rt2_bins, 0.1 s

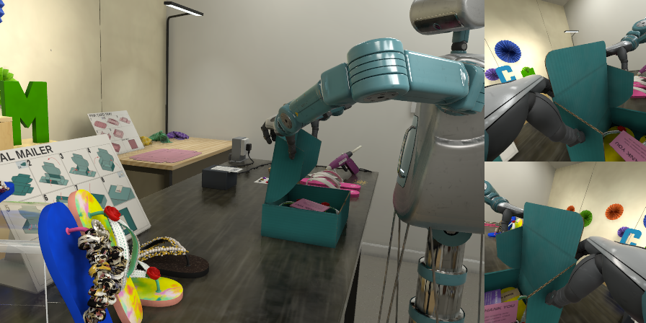R 456 -114 1162, 5 60 -80, 79 47 40, 72, tips 15 2 124, 21 89 125, 4 89 125. L 456 121 1160, 4 -61 -79, -78 47 -40, 71, tips 15 -2 124, 21 -89 126, 4 -89 125. Base. Camera 156 1267 1337, 33 -92 -19, -94 -35 4

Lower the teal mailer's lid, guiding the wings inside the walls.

0 126 128 126 127 125 128 70 128 129 128 128 128 128 128 128 128 126 128 127 130 125 128 73 128 128 128 128 128 128 128 128 128 128 128 128
